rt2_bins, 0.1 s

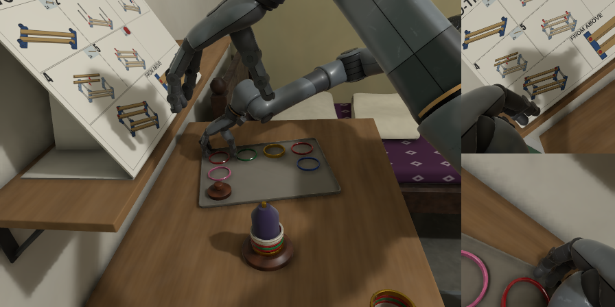R 711 -223 26, 1 1 -100, 100 -8 1, 73, tips 17 2 124, 28 91 125, 6 92 125, -17 92 121. L 557 265 432, 0 0 -100, -100 0 0, 96, tips 17 13 122, 29 -106 123, 6 -107 125, -18 -107 121. Camera 452 714 617, 20 -83 -53, -98 -16 -11

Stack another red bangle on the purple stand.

0 128 128 126 128 128 128 61 128 128 128 128 128 128 128 128 128 128 128 128 128 128 128 128 128 128 0 128 128 128 128 128 128 128 128 128 128 128 128
